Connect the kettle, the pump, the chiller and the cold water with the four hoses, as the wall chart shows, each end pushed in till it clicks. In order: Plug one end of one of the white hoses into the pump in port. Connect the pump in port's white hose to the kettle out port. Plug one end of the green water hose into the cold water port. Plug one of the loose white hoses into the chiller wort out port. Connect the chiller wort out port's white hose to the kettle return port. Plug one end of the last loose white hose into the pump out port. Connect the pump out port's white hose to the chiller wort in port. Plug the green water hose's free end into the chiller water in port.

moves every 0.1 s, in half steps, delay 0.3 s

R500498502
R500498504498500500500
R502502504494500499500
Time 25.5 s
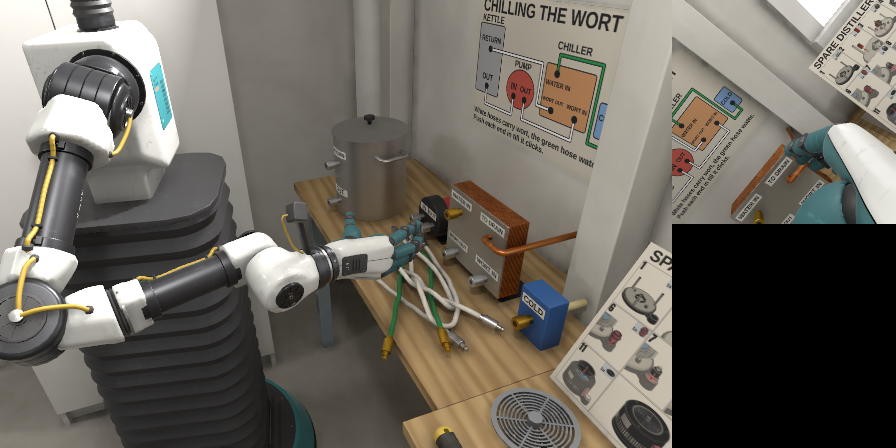C530 R514597424531506595595506469096t515488623i521606624m504606625r487607622l472604602e400589361

R506506505488500499500
R509514505480498498500
R513522508470496497500
R517528508462494496500
R517532510457492493500
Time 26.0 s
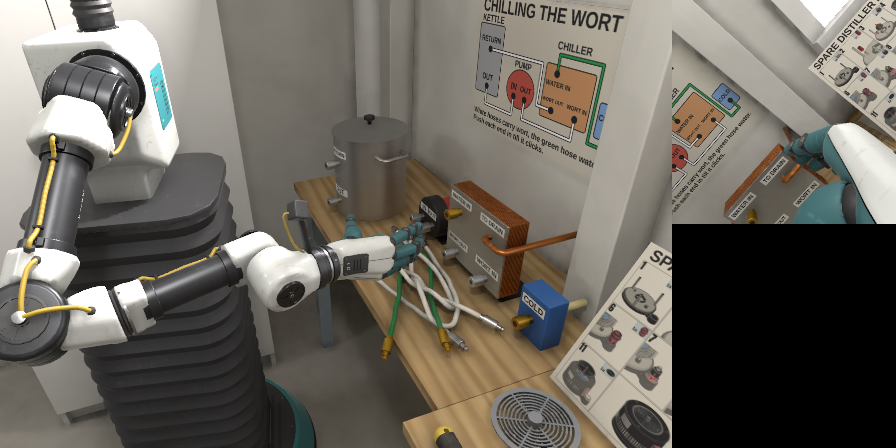C530 R515599424530513594595503469096t515488623i521606624m504606625r487607622l472604602e400591362

R515536510453490493500
R515540512448486494500
R513538512448480496500
R511536513446476496500
R506534515448472494500
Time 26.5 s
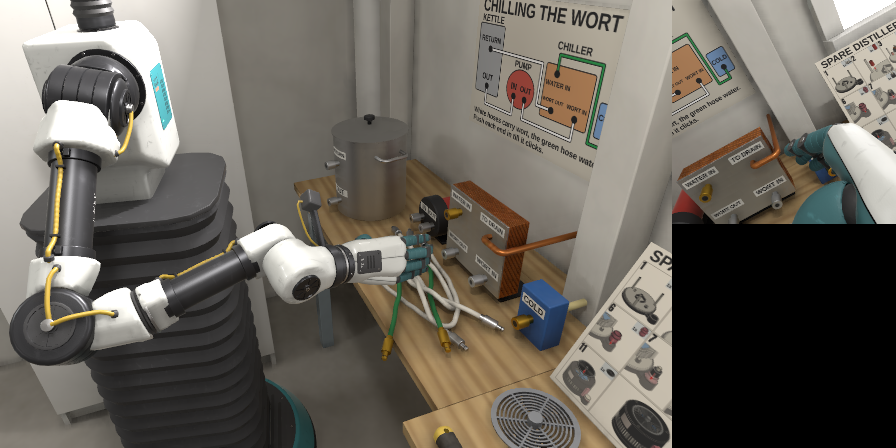C530 R519610425524548584597487480096t515488623i521606624m504606625r487607622l472604602e406600370

R502530516450468494500
R498524516452464495500
R496520514458464495500
R496514514462464496500
R494508513468466496500
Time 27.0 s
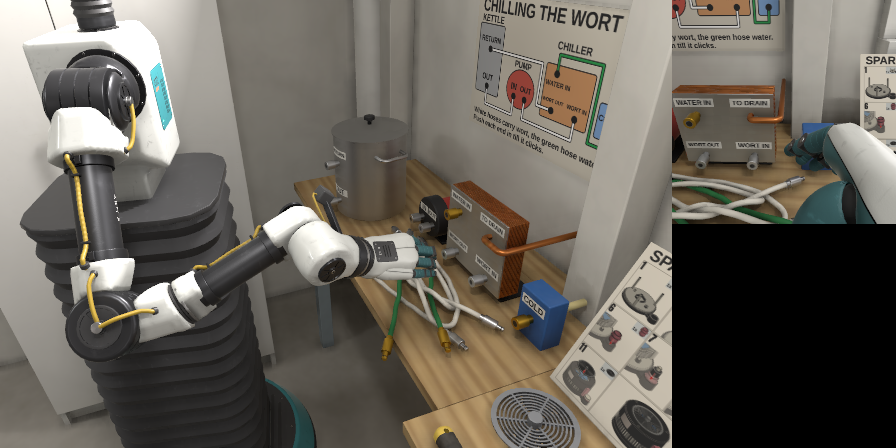C530 R520620428508580559597480514096t515488623i521606624m504606625r487607622l472604602e416608381

R495504511474470497500
R495502509480474496500
R495500507486480496500
R495498506492488499500
R498496504496496500500
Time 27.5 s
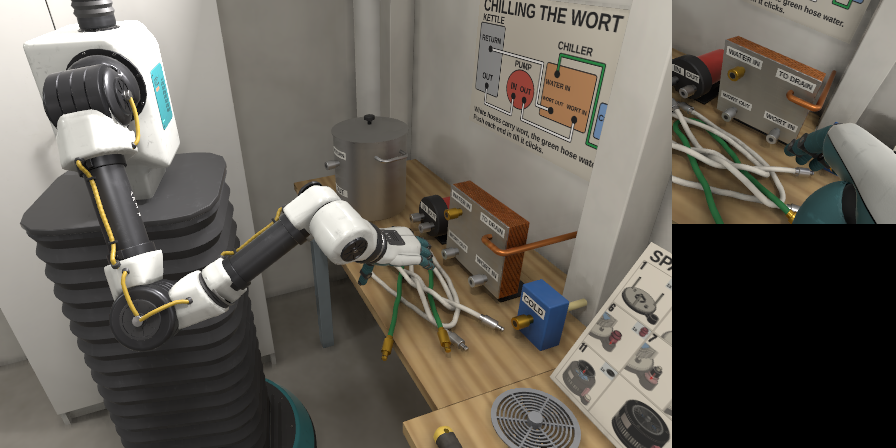C530 R518624430497594535586485548096t515488623i521606624m504606625r487607622l472604602e425611390

hold
hold
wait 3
R497496506
hold
hold
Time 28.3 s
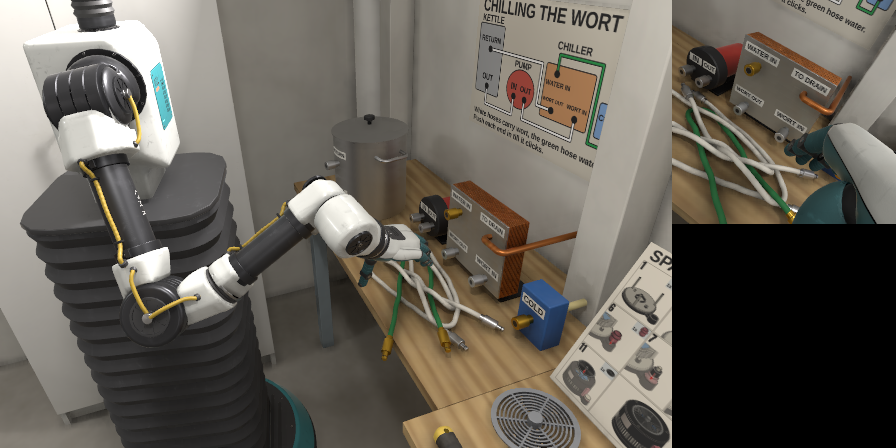C530 R518624430496595532585486551096t515488623i521606624m504606625r487607622l472604602e426611391

R500496502
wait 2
Rr500497501
Ri501500500m501500500r500476499l501488505
Ri502500500m502500500r501442481l504457504
Ri502500500r502441455l507438480
Rr503463450l506451456
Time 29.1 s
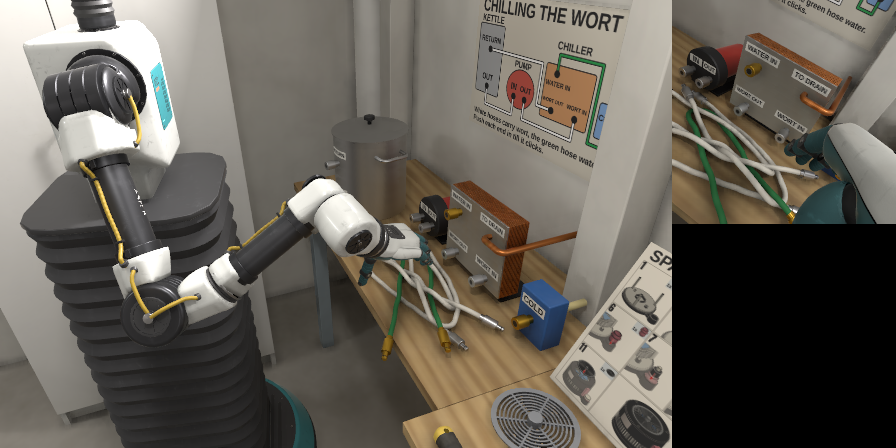C530 R518624430496595532585486551096t515488623i521606624m504606625r487604622l472604602e426611392

Rr501490469l503479457
Rr501499490l500498479
Rr500500498l500500495
Rr500500498l501500498 B499500501
Rr500501495l500501497 B497501508
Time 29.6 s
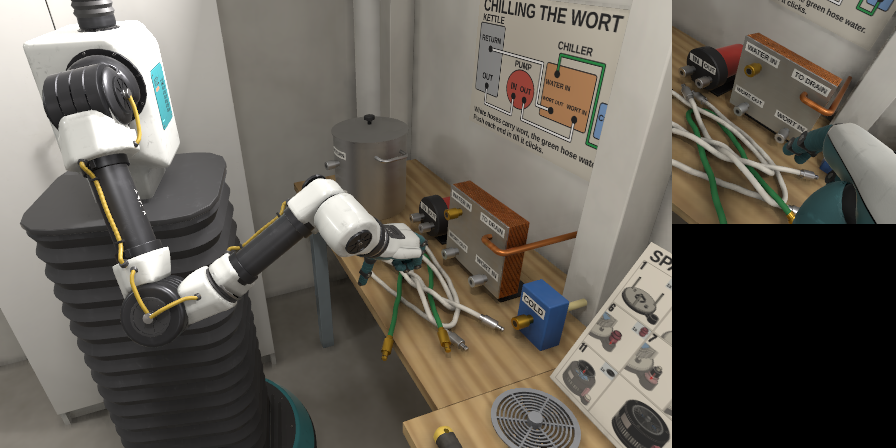C530 R518624430496595532585486551096t515488623i523606624m506606625r490540571l479538564e426611391

Rr500501496l500501497 B492503519
Rr500500498 B487505531
B482506542
B477507553
B473508561
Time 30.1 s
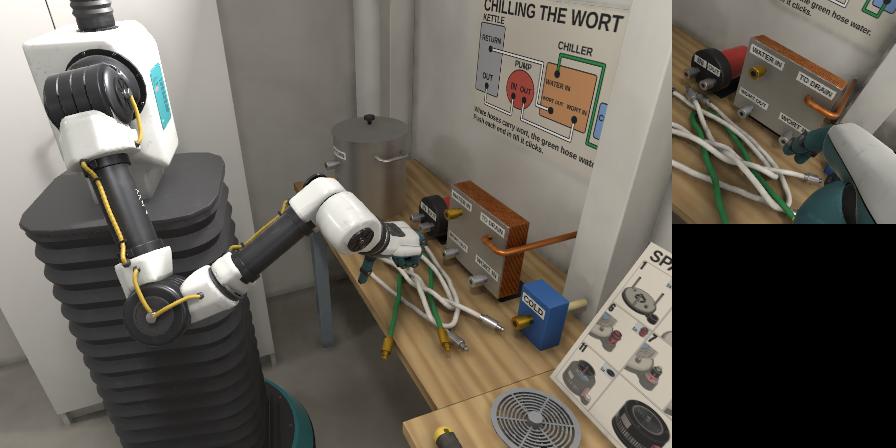C530 R517624435495595532583486554096t515488623i523606624m506606625r490540566l479539560e427611394

B470509568
B467509575
B466509577
B465510580
B465510580
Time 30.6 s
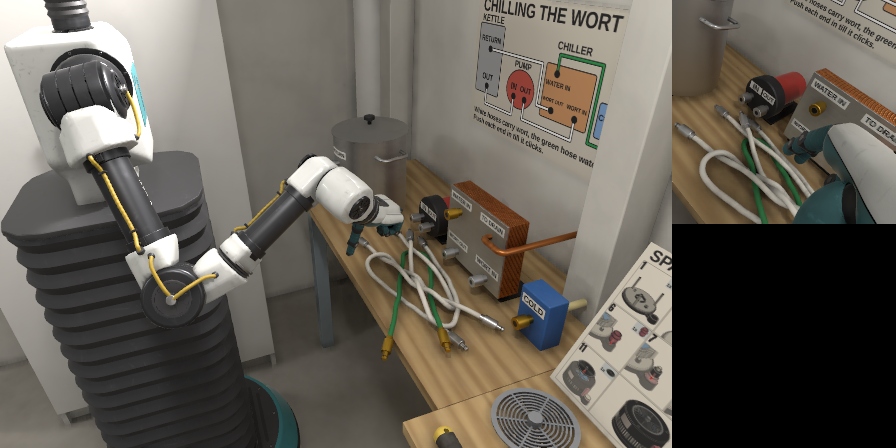C530 R508624464488595530569486571096t515488623i523606624m506606625r490540567l479539560e429611405

B466509577
B469509572
B471508567
B475507558
B479507549
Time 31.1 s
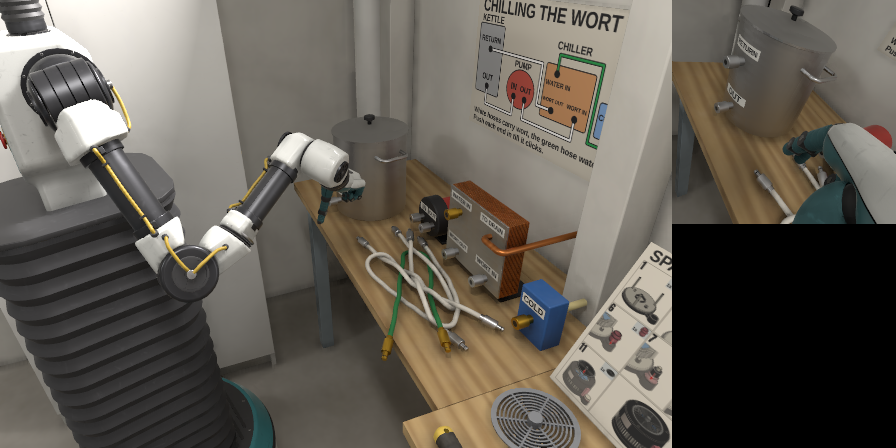C530 R487624498480595526546486588096t515488623i523606624m506606625r490540567l479539560e429611419

B483506539
B488504528
B493502516
hold
hold
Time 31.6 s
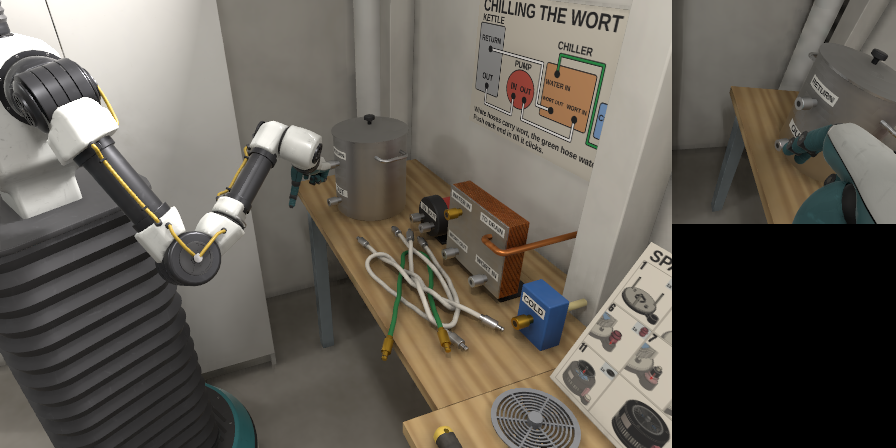C530 R468624516476595521529486595096t515488623i523606624m506606625r490540567l479539560e426611427

hold
hold
hold
hold
hold
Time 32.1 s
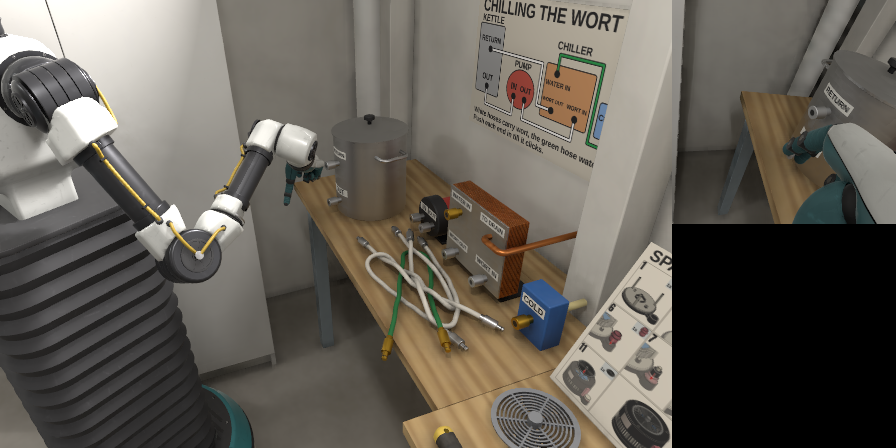C530 R467624518475595521527486595096t515488623i523606624m506606625r490540567l479539560e426611427

hold
E499500
E484497
E457491
E431485
E423483
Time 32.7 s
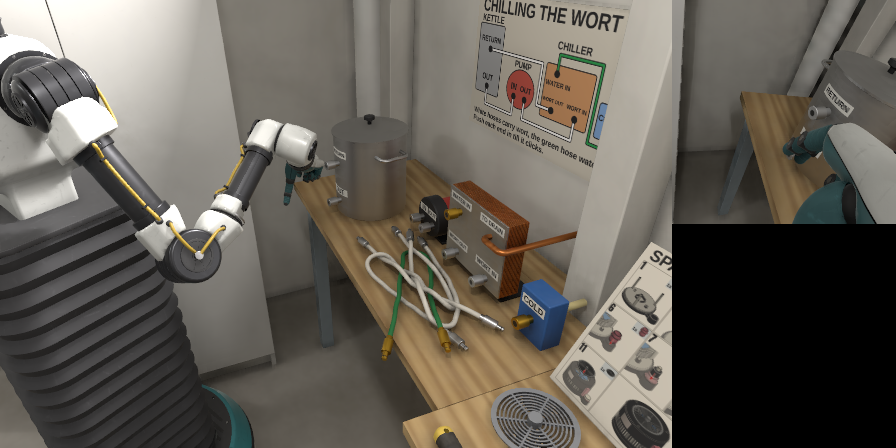C530 R467624518475595521527486595096t515488623i523606624m506606625r490540567l479539560e426611427

E438487
hold
hold
hold
hold
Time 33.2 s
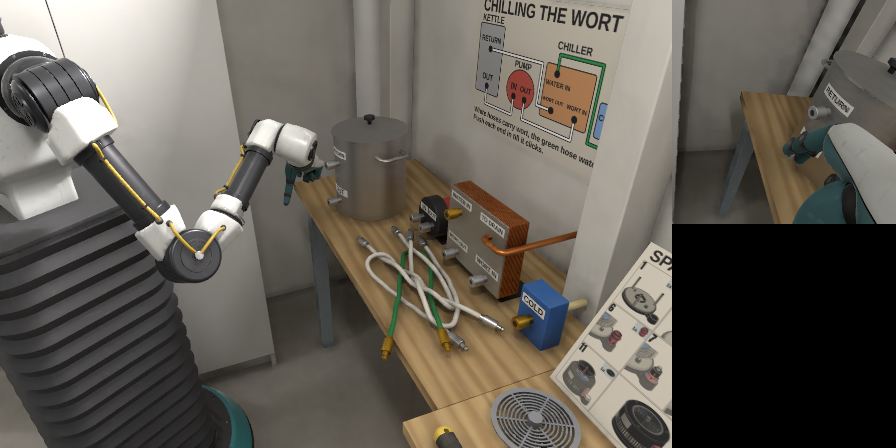C530 R467624518475595521527486595096t515488623i523606624m506606625r490540567l479539560e426611427

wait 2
R500498500500502500500t500501500i500499500m500499500
R505504496501510498500t500512501i500485501m500488500
R512510491501520498500
R517516486501528498500t500514501i501487500m500488500
R519518486500532496500t500511500i501489500m500488500
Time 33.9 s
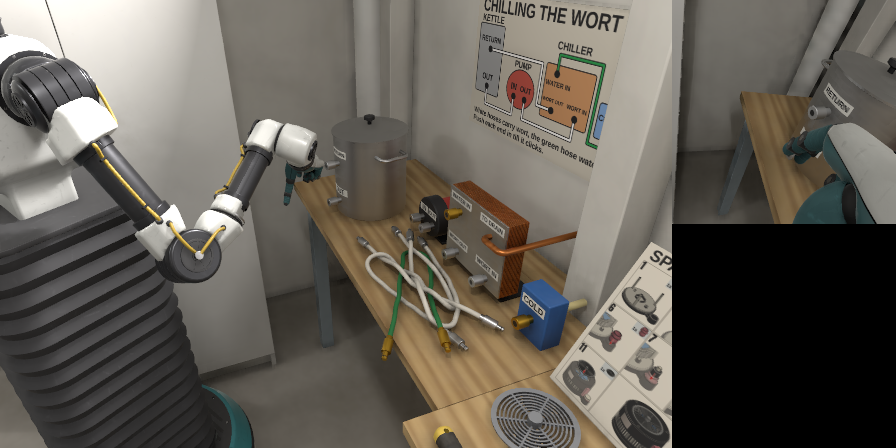C530 R467624518476595522528486595096t515489623i523604625m506605625r490540567l479539560e426612426

R519520486500534496500t500512500i500488500m500488500
R521522487500536496500t500512500i500488500m500488500
R522522485500538496500t500511500i500488500m500488500
R525522484500538496500t500510500i500495500m500488500
R524522486499536497500t500509500i500495500m500495500
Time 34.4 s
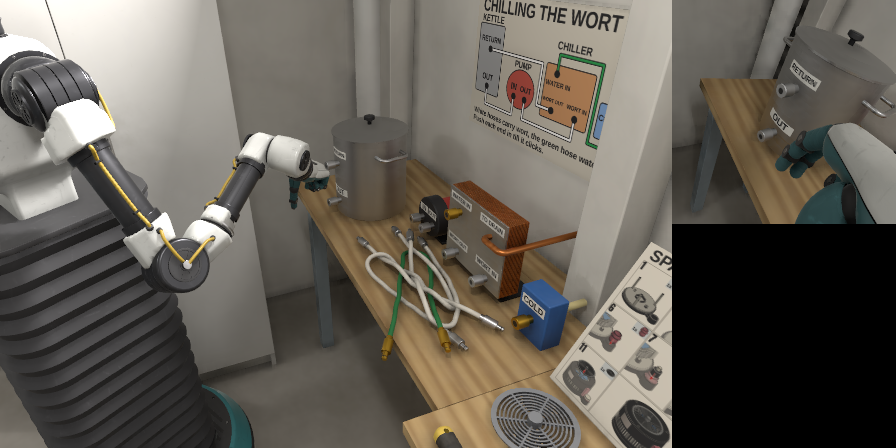C530 R473629514485595528552484584058t515510624i524581625m506584625r490540567l479539560e418614423

R522524485499538497500t500503500i500497500m500495500
R522524485500538496500t500503500i500497500
R524524486498538495500t500503499m500497499r500500499
R524522486497538496500t501512498i499494499m500494498r500500497l500501498
R524522486497538496500t500503500i500498500m500498500r500500499l501500500
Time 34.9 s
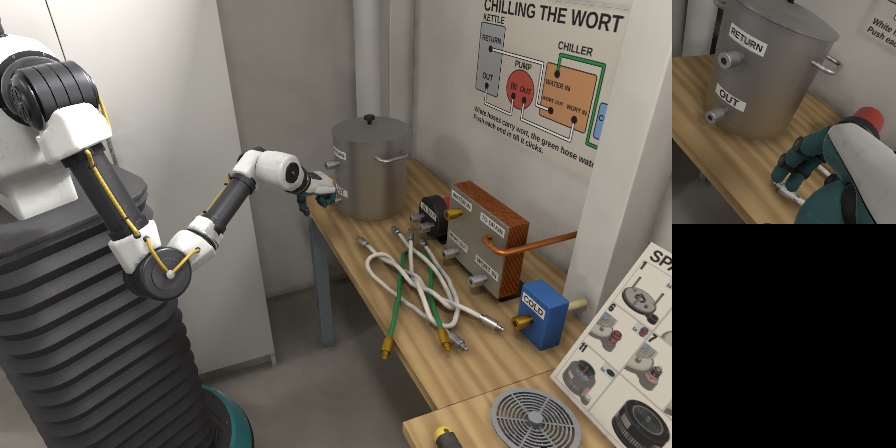C530 R480636510497595531577482561034t515522625i524570625m506571625r490540567l479539560e409619425

R524522486499538497500t500498501i500501500m501501501r500500501
R523524488499538497500l500500501
R523522488497538496500m500502500
R525522489497536496500
R525522489497536496500
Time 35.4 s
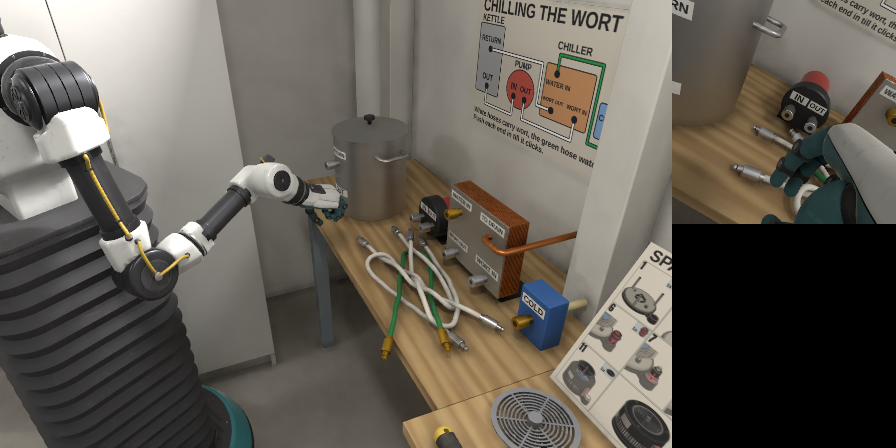C530 R487642506510595529593481532027t515526624i524568625m506568625r490540566l479539559e402621432

R524522486497538496500
R524522486497538496500
R524522486497536498500
R523522488497536498500
R523520488497536498500
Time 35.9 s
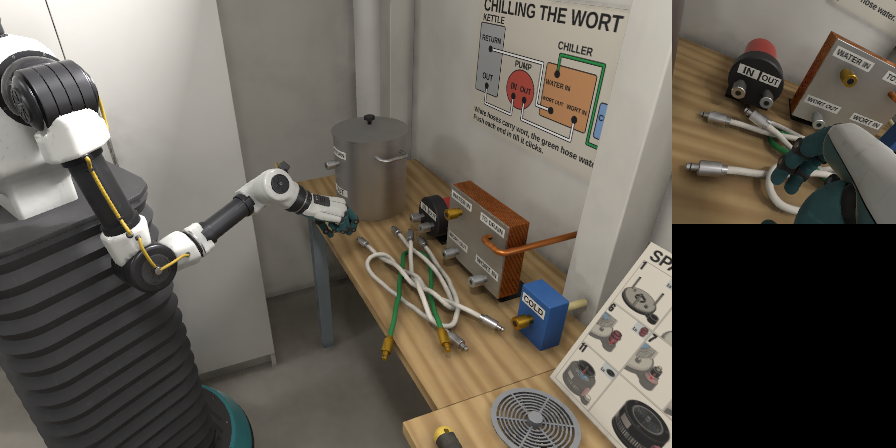C530 R495649501522595521598478496030t515525625i524569625m506569625r490540566l478539560e400622440

R522518489497532498500
R519516490497530498500
R517514491497526498500
R513510493498522499500
R506504497498514499500
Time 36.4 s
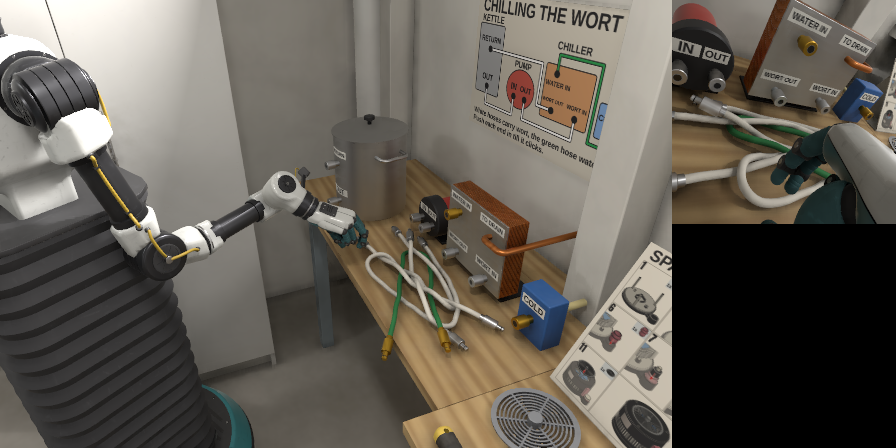C530 R501655498528595512592477470030t515525625i524569625m506569625r490540566l478539560e404620448

hold
hold
R515514511502504505500t500501500i500499500m500499500
R531532522502510513500
R536538525501510514500
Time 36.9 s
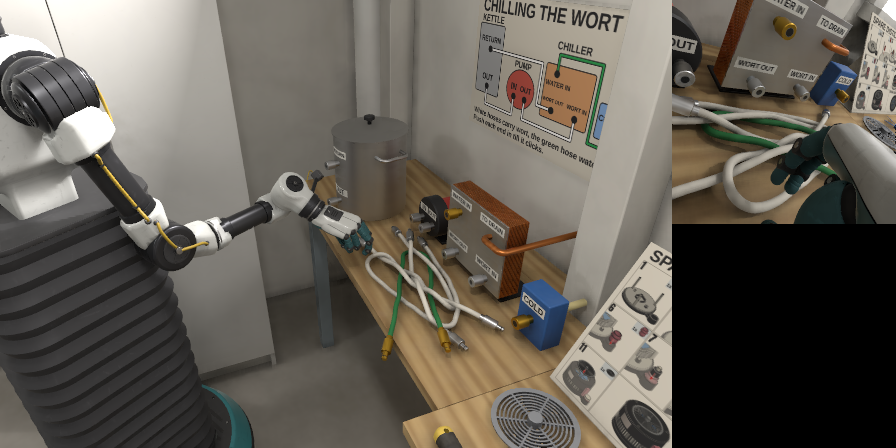C530 R504657496530595506587475458030t515525625i524569625m506569625r490540566l478539560e406619452

R529538521501508510500
R518536512502504505500
R509530505
R500516500
hold
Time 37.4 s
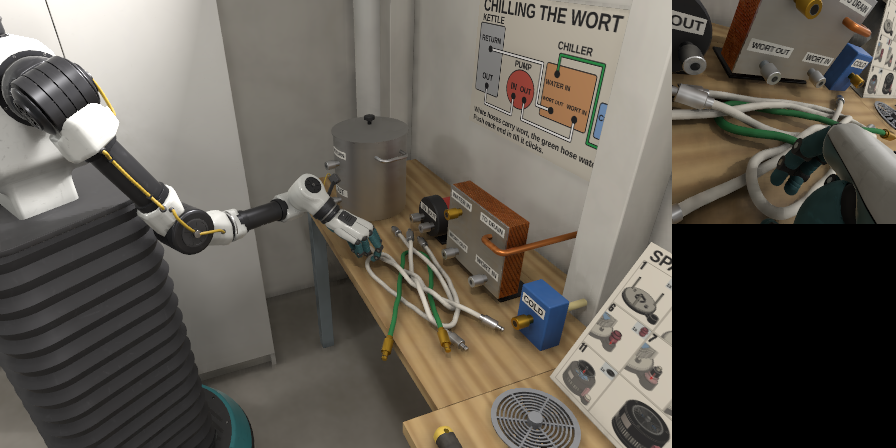C530 R511667501521598506586484451028t515525625i524568625m506569625r490540566l478539560e416614462

hold
R498500499t500505500i500496500m500496500
hold
Rt500506500i500495500m500496500
Rt500505500i500495500m500496500
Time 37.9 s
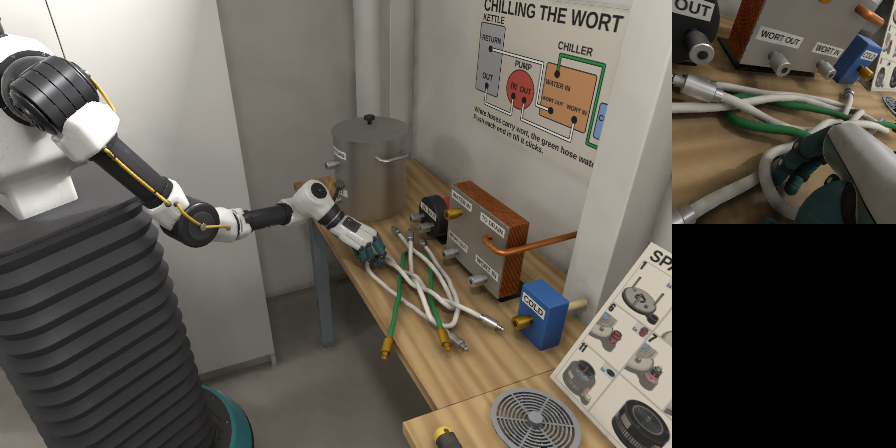C530 R512670502521598506586485451027t515526625i524568625m506568625r490540566l478539560e417613462

Rt500505500i500495500m500496500
Rt499505500i500495500m500496500
Rt499505500i500495500m500496500
Rt499506499i500495500m500496500
Rt499507499i500493499m500495500
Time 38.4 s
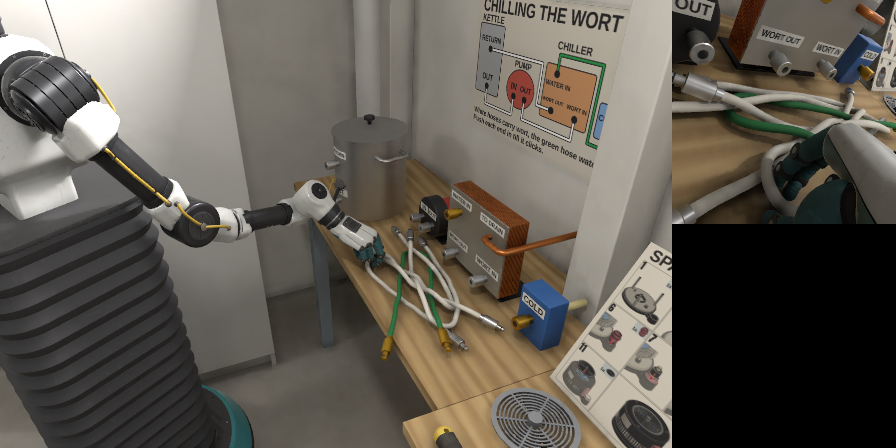C530 R512670502521598506586485451011t516534625i524560625m506561625r490540566l478539560e417613462

Rt500504499i500497499m500495500
Rt500503499m500495500
Ri499498499m500494500
Ri499497499m500498499
Rt501517494i498491497m500493496r500501498l501500499
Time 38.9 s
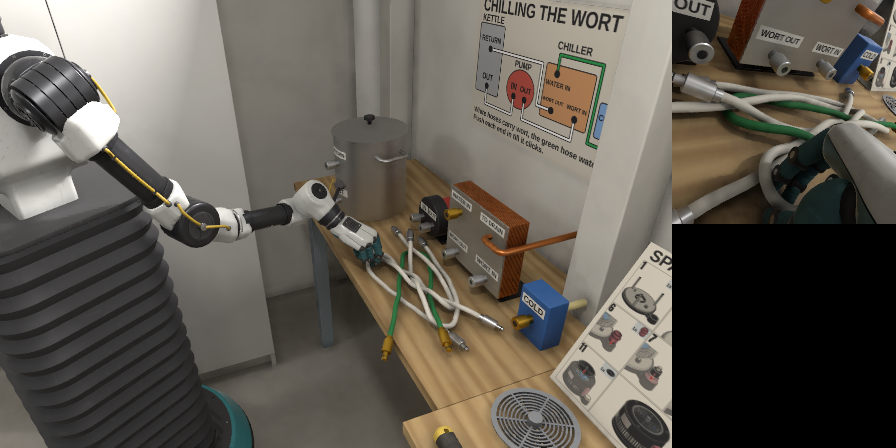C530 R512670501521598506586485451008t516535625i525559626m506556626r490540566l478539560e417613462

R497494501t503530487i497484494m499487492r500500497l501500497
R497474501t504539480i496480491m498482489r500500497
R499448502499500497500t504537481m498483490r500500497l501500497
R500428500497498494500r500500497
R498420499495496493500i494483493r500500497l500500498
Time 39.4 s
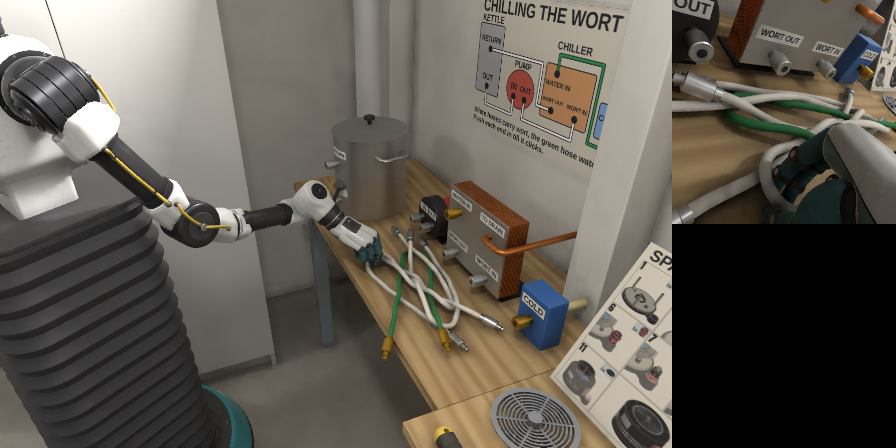C530 R512670501521598506586485451004t516537624i524557626m507555625r490540564l479539558e417613462

R499416497494496490500r500500497l500500498
R502414497492496489500l500500498
R502414497492496489500t505533483i499482492r500501497l500501498
R502412497493496487500t505530486i500484493m499483492l500501498
R500414496493496487500t505533483i498482492m499482490l500501498
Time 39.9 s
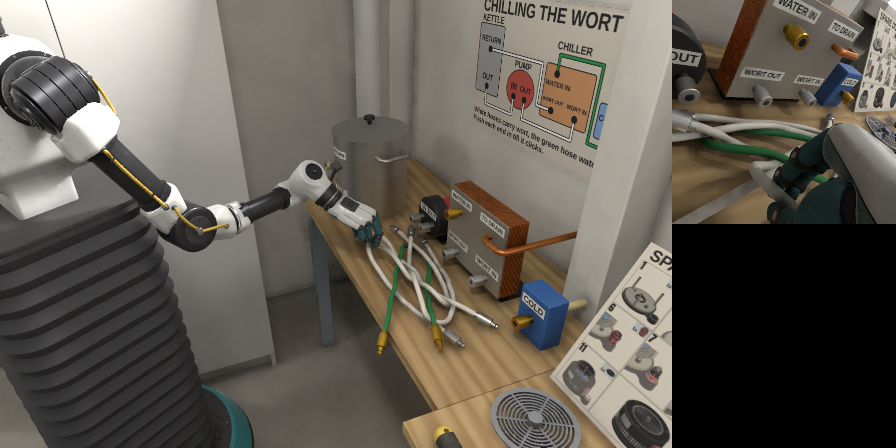C530 R513649501528596502586476454001t514540623i520556625m506556625r490540559l479540554e415614460

R500416496492496489500i496483492r500501499
R501422498494496490500l500501499
R501436498496498491500r499501499
R498464499r499501499
R497484498499500497500r499501499
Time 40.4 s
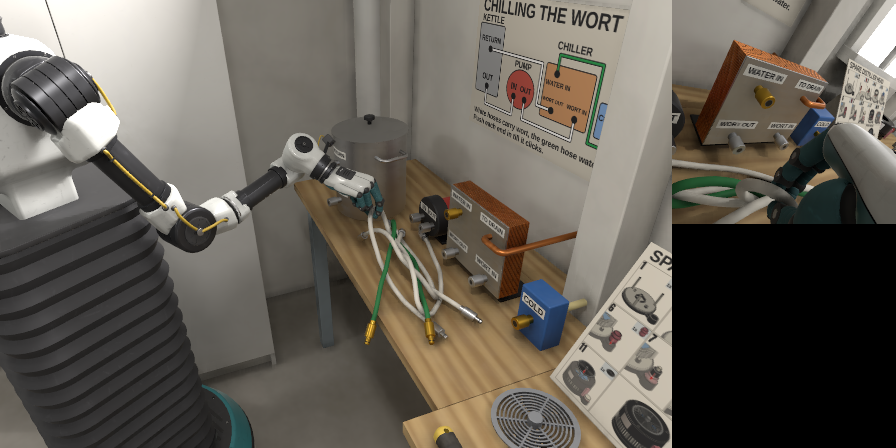C530 R514628500537593498585465459000t515541623i523556625m506556625r490541557l478541551e416614460

Rr500501499
hold
hold
Rr500501500
hold
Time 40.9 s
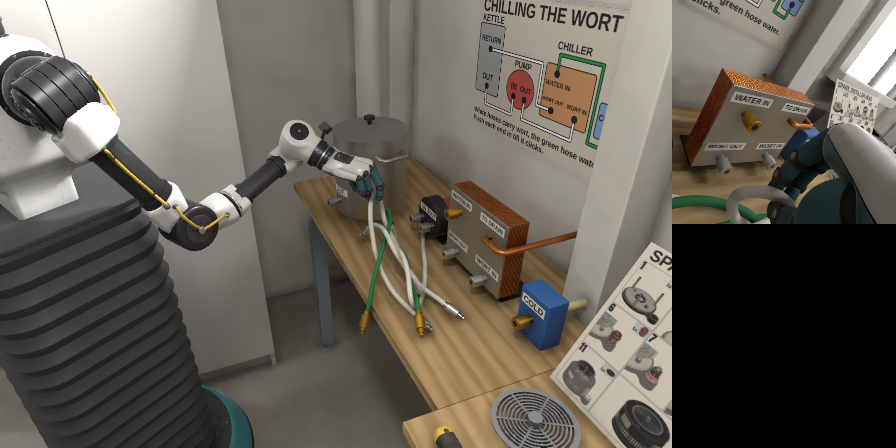C530 R514624499539592497584463460000t515541623i523556625m506556625r490542556l478542551e416614461

hold
hold
hold
hold
R518492489498496499500
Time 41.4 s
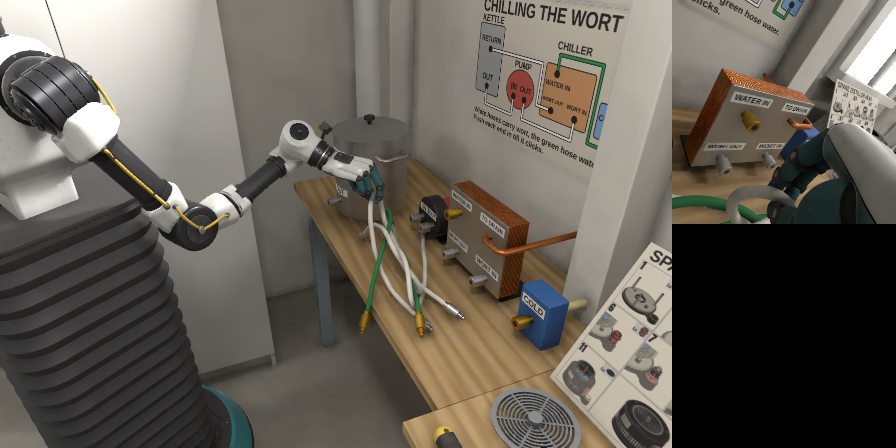C530 R514624499539592497584463460000t516541623i523556625m506556625r490543556l478542551e416614461

R539488479497490498500
R552486472497488496500
R552486472497486496500
R551486471497486496500
R550484473497488496500
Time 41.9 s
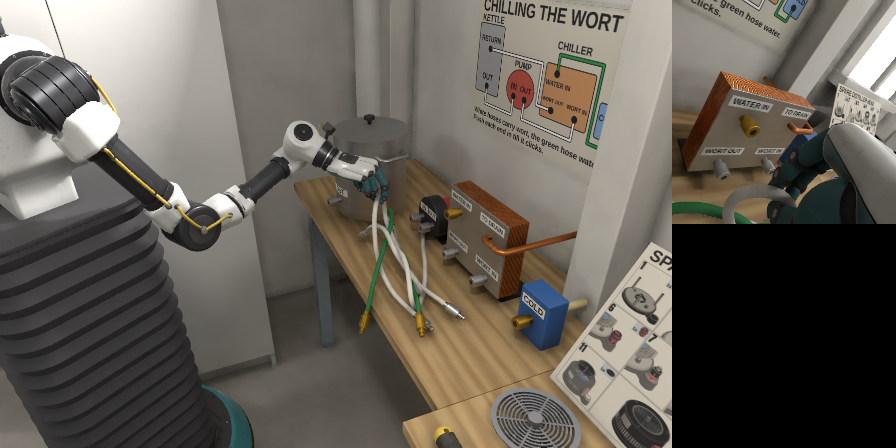C530 R520623496540592497585461465000t516541623i523556625m506556625r490543556l478542551e421613456

R548478472497488496500
R543468476497488496500
R533454482497490494500
R522442489497492494500
R508436493497494494500
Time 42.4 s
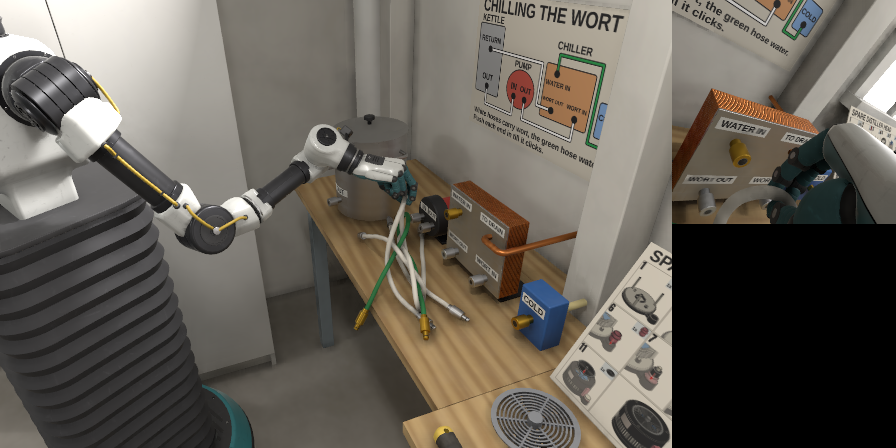C530 R535619489543590500588458477000t516542623i524556625m506556625r490543556l478542551e431609448

R499432497497496494500
R496432500498496492500
R496432503499496493500
R496432503498496495500
R496430503497496494500
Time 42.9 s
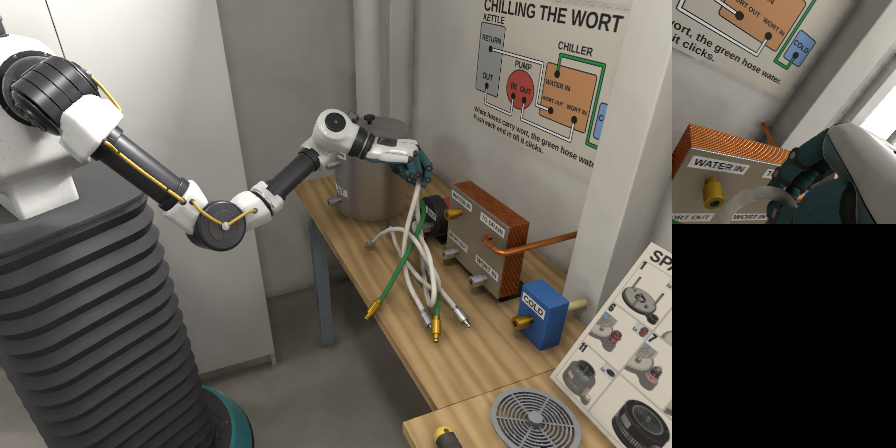C530 R539604487549587500586452483000t516542623i524556625m506556625r490543556l478542551e436606446

R495432502498498492500
R495434502498498492500
R495432502499496493500
R495434502499496493500
R495432502499496490500
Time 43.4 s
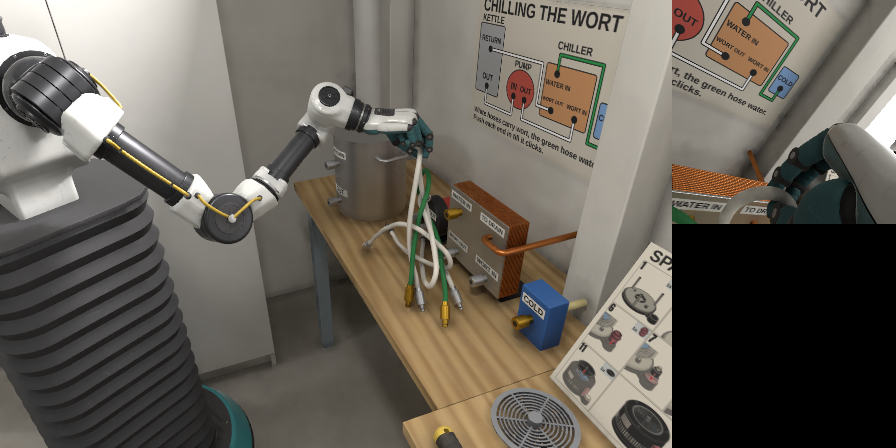C530 R539589487553585500584447486000t516542623i524556625m506556625r490543556l478542551e440602448

R495434502497498489500
R494432499499498490500
R494434499499496490500
R496434500499496490500
R495434502499496490500
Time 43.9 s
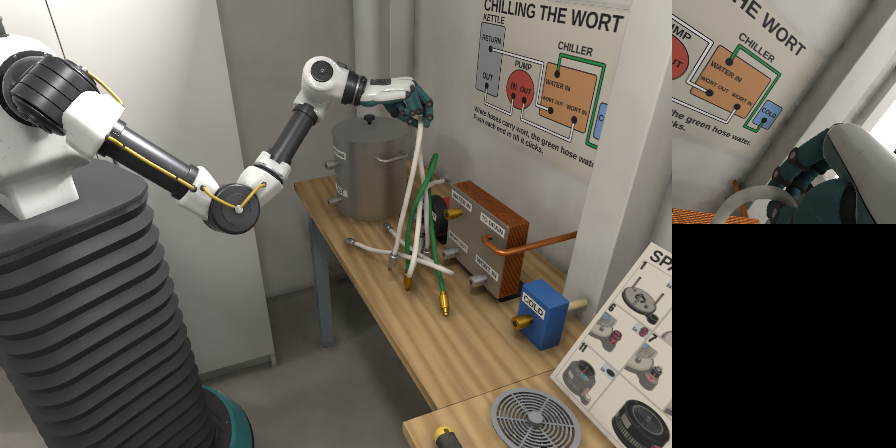C530 R539572488560580500580441489000t516542623i524556625m506556625r490543556l478542551e443598450

R495438502498498492500
R495446502498498492500
R495466502
R496486500
hold
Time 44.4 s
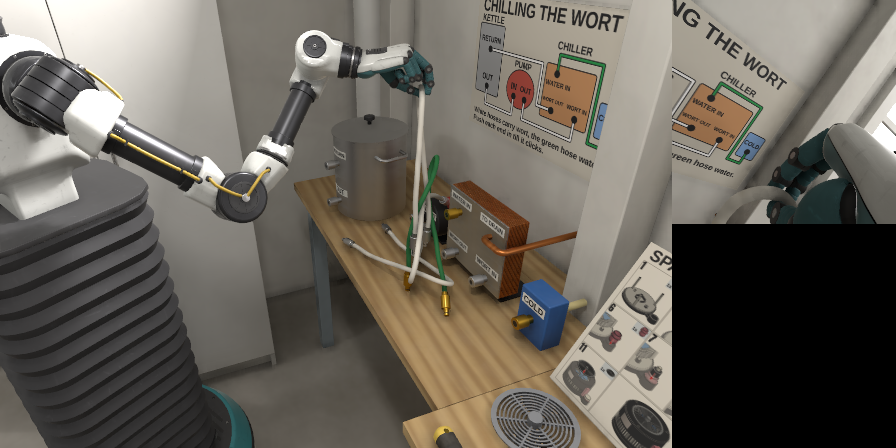C530 R539555488566575500575434493000t516542623i524556625m506556625r490543556l478542551e447594454

hold
hold
hold
hold
hold
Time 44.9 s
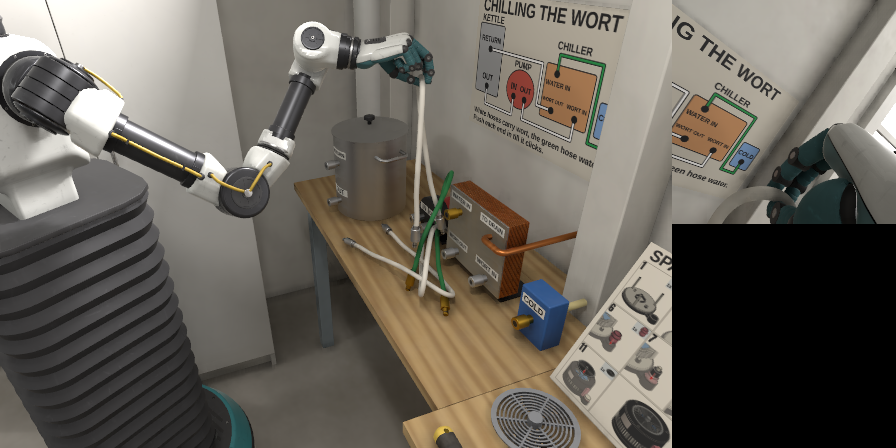C530 R539554488567574501574433493000t516542623i524556625m506556625r490543556l478542551e447593454

hold
hold
hold
hold
hold
